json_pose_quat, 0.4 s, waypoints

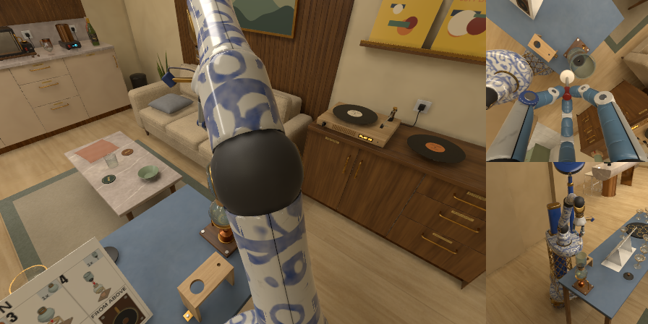R 478 -20 1338, 0 1 -100, 58 -81 -1, 10, tips 0 -13 146, 11 7 146, -11 7 146. Base. Camera 18 117 1622, 71 -32 -62, -41 -91 0
{"arm": {"position": [0.478, -0.020, 1.338], "rotation": [0.006, -0.952, -0.306, -0.003], "gripper": 0.010, "thumb": [0.000, -0.013, 0.146], "index": [0.011, 0.007, 0.146], "middle": [-0.011, 0.007, 0.146]}, "base": [0.000, 0.000, 0.000]}

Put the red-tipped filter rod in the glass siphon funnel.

{"arm": {"position": [0.523, -0.041, 1.298], "rotation": [0.005, -0.952, -0.307, -0.003], "gripper": 0.000, "thumb": [0.000, -0.005, 0.143], "index": [0.001, 0.001, 0.140], "middle": [-0.002, 0.001, 0.141]}}
